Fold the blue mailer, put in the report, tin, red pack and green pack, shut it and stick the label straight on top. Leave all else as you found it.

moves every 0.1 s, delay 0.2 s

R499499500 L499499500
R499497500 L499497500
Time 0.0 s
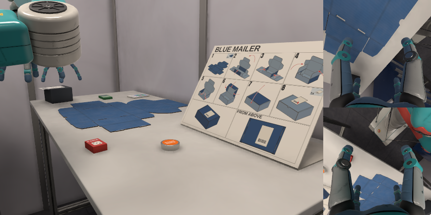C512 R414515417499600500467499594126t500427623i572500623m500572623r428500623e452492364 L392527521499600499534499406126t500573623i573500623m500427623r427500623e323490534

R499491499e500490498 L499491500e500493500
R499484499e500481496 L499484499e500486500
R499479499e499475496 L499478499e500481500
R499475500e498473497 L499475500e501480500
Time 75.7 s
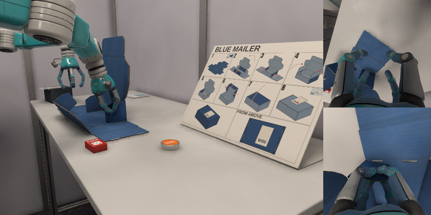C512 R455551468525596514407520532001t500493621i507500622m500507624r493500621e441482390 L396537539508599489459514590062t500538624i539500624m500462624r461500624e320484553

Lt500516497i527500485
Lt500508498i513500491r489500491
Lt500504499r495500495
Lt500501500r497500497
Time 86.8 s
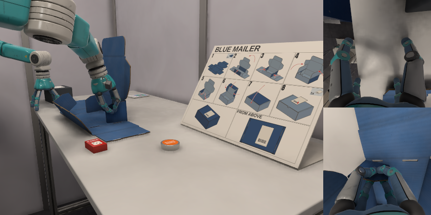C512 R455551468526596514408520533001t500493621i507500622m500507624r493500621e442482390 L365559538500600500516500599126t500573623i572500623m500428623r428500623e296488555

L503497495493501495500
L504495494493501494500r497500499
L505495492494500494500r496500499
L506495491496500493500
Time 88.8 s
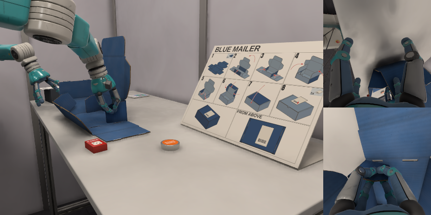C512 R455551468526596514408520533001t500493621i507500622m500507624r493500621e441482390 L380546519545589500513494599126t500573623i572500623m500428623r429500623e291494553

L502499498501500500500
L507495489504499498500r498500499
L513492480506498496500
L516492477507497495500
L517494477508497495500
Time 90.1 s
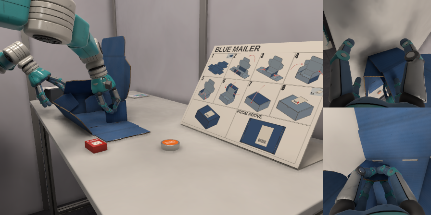C512 R455551468526596514408520533001t500493621i507500622m500507624r493500621e441482390 L393543502556581516505477597118t500566625i565500625m500435625r431500624e312507545

L505500499501502500500t500480499i469500495m500532495r537500496
L505501499501502500500t500485496i477500490m500524490r530500490
L505500499501502499500t500497497i497500496m500503496r507500495
L505498499502502499500t500506498i516500500m500485500r485500499
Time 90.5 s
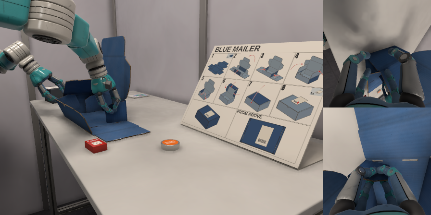C512 R455551468526596514408520533001t500493621i507500622m500507624r493500621e441482390 L394542502557580517507475597052t500539627i526500625m500474625r470500626e313507544

L505498499502502499500t500520499i536500503m500464503r464500503
L505498499502502498500t500498499i511500502m500489502r486500503
L506499498501502497500t500500499i509500500m500485501r483500501
L507500498502501497500t500501500i505500500m500484500r483500500
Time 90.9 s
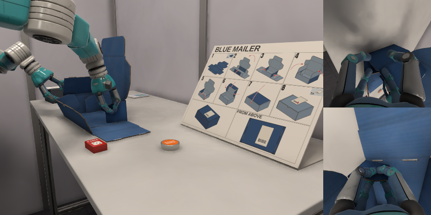C512 R455551468526596514408520533001t500493621i507500622m500507624r493500621e441482390 L396542502559579517509472596064t500545624i538500623m500468622r467500622e314507544

L508500497502501497500t500506500i507500500m500481500r480500500
L508501496502501498500t500501500i501500500m500484500r487500500
L508502497503501498500m500488500
L509503497503500497500t500495500i495500500m500495501r501500501
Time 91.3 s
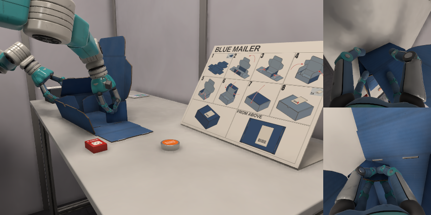C512 R455551468526596514408520533001t500493621i507500622m500507624r493500621e441482390 L398541502563576517511470595070t500544623i543500623m500461622r455500623e314507544

L510503496502500498500t500495500m500499501r508500501
L510504496i494500499m500507500r506500500
L509504496502499499500t500496499i492500498m500512499r508500499
L506502496502500499500t500492499i489500498m500515499r511500499
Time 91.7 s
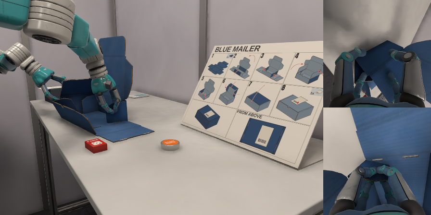C512 R455551468526596514408520533001t500493621i507500622m500507624r493500621e441482390 L400541500565574517513468594072t500540623i540500623m500454623r453500623e315508543

L504501498t500491498i488500498m500512498r512500499
Lt500491498i489500498m500511498r513500498
Lt500491498i489500497m500511497r515500497
Lt500505502i508500502m500493502r503500501
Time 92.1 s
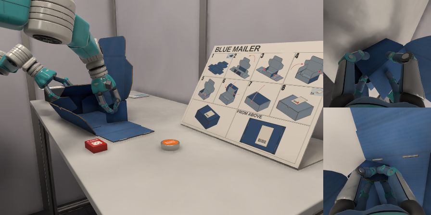C512 R455551468526596514408520533001t500493621i507500622m500507624r493500621e441482390 L403541499567572518512466593049t500532622i529500621m500469622r462500622e318509542

Lm500491502r499500502
Li511500503m500490503r497500503
Lm500492502r497500503
Lr497500502
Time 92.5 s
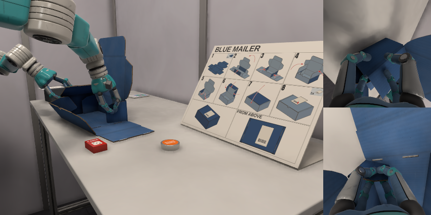C512 R455551468526596514408520533001t500493621i507500622m500507624r493500621e441482390 L403541499567572518512466593052t500533623i531500622m500467623r468500622e318509542

Lr496500502
Lm500498500
Lt500501500i501500500r495500502
L498501501498500503500t500507500i507500500m500493499r488500501
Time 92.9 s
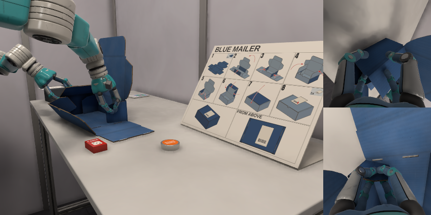C512 R455551468526596514408520533001t500493621i507500622m500507624r493500621e441482390 L403541499567572518512466593058t500534623i534500623m500462624r468500623e318509542

L494500501495500507500t500503500i503500500m500496499r490500501
L491500502494500509500t500507500i508500500m500491498r484500500e500490507
L490500502495501509500t500505500i505500500m500492499r486500500
L488501503495501507500t500508500i509500500m500488499r484500499
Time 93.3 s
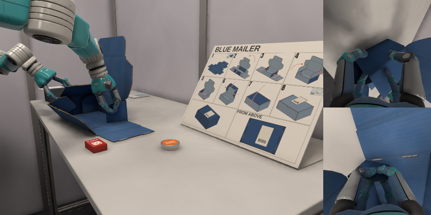C512 R455551468526596514408520533001t500493621i507500622m500507624r493500621e441482390 L401541499562577515514471595066t500538623i538500623m500459623r461500624e317507543

L488501504496501506500t500507500m500490499r487500499
L487503506497500505500t500508500i509500500m500488499r487500498
L487504506497500505500t500511500i509500500m500488499r488500498
L486504504497499505500i510500500m500493500r489500498
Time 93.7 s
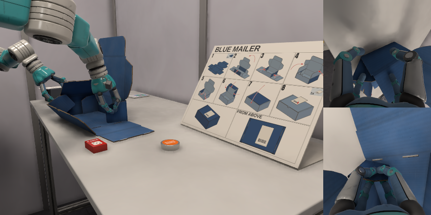C512 R455551468526596514408520533001t500493621i507500622m500507624r493500621e441482390 L396542501555583509517478596086t500547623i546500623m500448622r444500623e314504546

L487503502497498504500t500512500i511500500m500496501r494500500
L488503501497497504500t500507500r501500501
L488503500497496504500t500513500i514500500m500491501r496500502
L491502500498497503500t500510500i512500500m500490501r495500502
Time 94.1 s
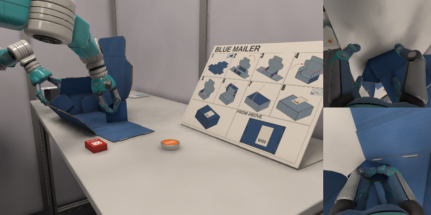C512 R455551468526596514408520533001t500493621i507500622m500507624r493500621e441482390 L390544502550586506517483597107t500558623i557500623m500438622r433500621e310504547

Lm500493500r494500500
Lr496500500
Lt500501500i501500500r497500499
Lr497500499
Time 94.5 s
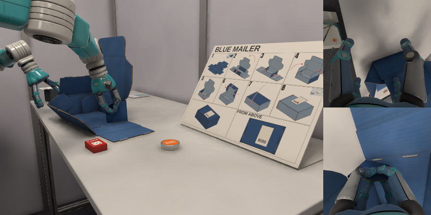C512 R455551468526596514408520533001t500493621i507500622m500507624r493500621e441482390 L387545502546589506513487598126t500571623i571500623m500428623r429500624e308504547

hold
hold
L499500496500495500500
L498502489501488499500
L498502485501483499500
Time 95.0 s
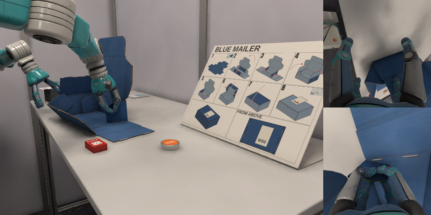C512 R455551468526596514408520533001t500493621i507500622m500507624r493500621e441482390 L387545502546589506512487598126t500573623i573500623m500428623r428500624e309505547

L499501485500481500500t500499500i499500500m500501500r500500499
L502499490501486500500t500497501i495500502m500505502r506500502
L504498496502494499500t500486504i479500505m500521505r523500506e512503493
L505497499503499498500t500477504i465500504m500535504r536500505
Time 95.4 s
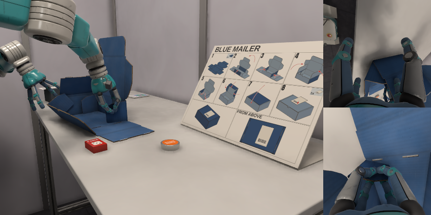C512 R455551468526596514408520533001t500493621i507500622m500507624r493500621e441482390 L386546497544588516491486599126t500572623i572500623m500428623r426500623e314512541

L505497500503500498500t500467502i451500498m500549497r551500499
L505497500503500498500t500480500i469500497m500531497r532500497
L505499499503500499500t500480495i471500488m500529487r535500487
L506497500503500499500t500492496i488500492m500512492r514500491
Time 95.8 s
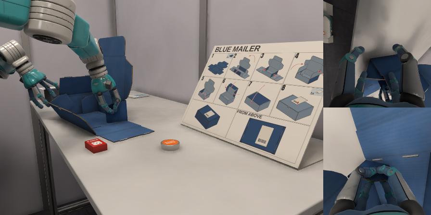C512 R455551468526596514408520533001t500493621i507500622m500507624r493500621e441482390 L388544496546586522484483597072t500548628i538500628m500462628r456500628e318512539

L505496500503501498500t500503498i505500498m500495498r496500498
L505496500504501497500t500515499i530500504m500470505r470500505
L506497499504501497500t500518500i534500505m500466506r465500506
L507497499505502497500t500498499i512500501m500488502r484500502e507497500
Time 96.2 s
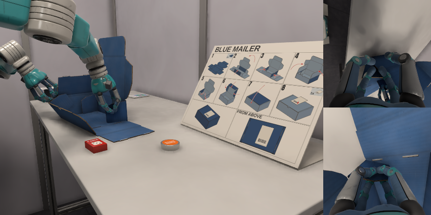C512 R455551468526596514408520533001t500493621i507500622m500507624r493500621e441482390 L390544496548584526484479596035t500533624i516500619m500484618r485500618e320513538

L507498499505502496500t500496499i504500499m500490500r490500499e508493502
L508498498505502496500t500502499i505500499m500486499r488500498e513486505
L508498498505502496500t500503500i503500500m500487500r489500499e518476508
L508499498506502496500t500501500m500489500r491500500e525465510
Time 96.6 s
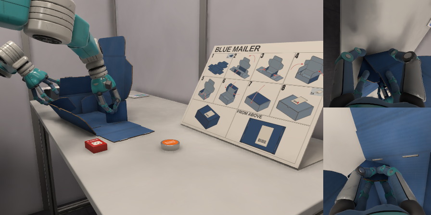C512 R455551468526596514408520533001t500493621i507500622m500507624r493500621e441482390 L393542496553579531485473595063t500541623i540500623m500464623r461500623e323511538

L509499499506503495500t500499500m500495500e532453509
L509500498506504495500t500496500i496500500m500503500r504500501e536448505
L509500499507504495500m500505500e537448498
L506499500505503497500m500505500r505500500e527462495
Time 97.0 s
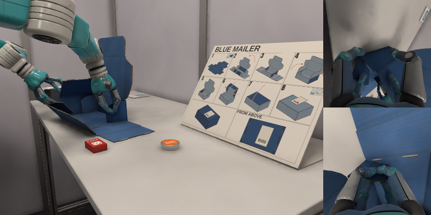C512 R455551468526596514408520533001t500493621i507500622m500507624r493500621e441482390 L396542496561571535487465593077t500544623i543500623m500453623r453500623e337491543

L503499501t500497500i496500500m500504500r503500500e512482497
Lt500491499i488500498m500511499r511500499e503496499
Lt500500499i501500500m500501500r501500500
Lt500503500i503500500r501500500
